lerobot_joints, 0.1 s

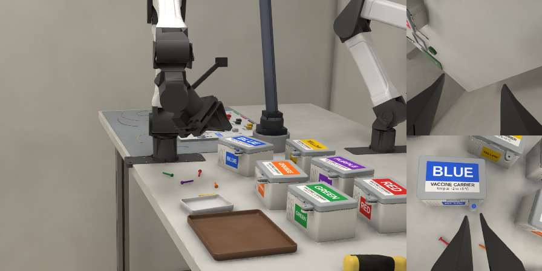R joints -6 -8 127 74 53 44, 227 -190 971, -11 62 -78, 83 49 26, 16. L joints -38 -32 135 44 49 -3, 292 344 989, 73 -25 -63, -15 85 -51, 75. Camera 1541 -546 1283, -95 22 -24, 22 98 2
{"right_j1.pos": -6.1, "right_j2.pos": -7.8, "right_j3.pos": 126.6, "right_j4.pos": 74.0, "right_j5.pos": 53.1, "right_j6.pos": 44.4, "right_grip.pos": 21, "left_j1.pos": -38.2, "left_j2.pos": -31.8, "left_j3.pos": 134.6, "left_j4.pos": 43.7, "left_j5.pos": 49.2, "left_j6.pos": -3.2, "left_grip.pos": 100}

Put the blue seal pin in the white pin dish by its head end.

{"right_j1.pos": -4.5, "right_j2.pos": -5.2, "right_j3.pos": 127.2, "right_j4.pos": 74.1, "right_j5.pos": 52.6, "right_j6.pos": 50.3, "right_grip.pos": 21, "left_j1.pos": -38.2, "left_j2.pos": -31.8, "left_j3.pos": 134.6, "left_j4.pos": 43.7, "left_j5.pos": 49.2, "left_j6.pos": -3.2, "left_grip.pos": 100}
